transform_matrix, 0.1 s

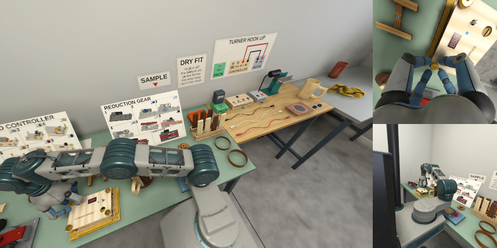R 344 514 80, -1 -1 -100, -92 38 0, 30, tips 0 -24 158, 24 0 158, 0 24 158, -24 0 158. Base. Camera 15 134 710, 65 -26 -71, -37 -93 0
matrix: -0.385 -0.923 -0.005 0.344 -0.923 0.385 -0.005 0.514 0.007 0.003 -1.000 0.080; gripper: 0.030; thumb: 0.000 -0.024 0.158; index: 0.024 0.000 0.158; middle: 0.000 0.024 0.158; ring: -0.024 0.000 0.158
base: 0.000 0.000 0.000

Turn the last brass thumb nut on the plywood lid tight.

matrix: 0.085 -0.996 -0.002 0.344 -0.996 -0.085 -0.007 0.514 0.007 0.003 -1.000 0.080; gripper: 0.029; thumb: 0.000 -0.025 0.158; middle: 0.000 0.025 0.158
